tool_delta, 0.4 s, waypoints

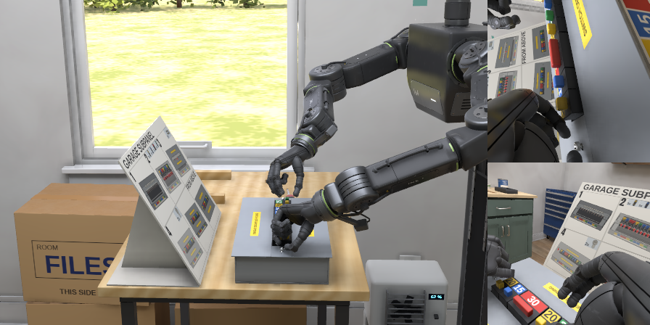R 93 485 1456, 3 81 -59, -94 -17 -28, 24, tips 12 21 104, 20 57 105, 5 57 105, -8 34 55, -18 33 50. L 65 546 1279, -59 74 -32, 52 5 -85, 8, tips 15 -25 90, 15 -54 92, 5 -36 62, -8 -34 55, -18 -32 50. Base. Camera 619, 0 27 96, 100 1 0

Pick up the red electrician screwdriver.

R500500500500500500501t500500500i500500500m500501500r500500499l500500500 L477499445500500500501t500500500i500500500m500500500r500500500l500500500 B500500500
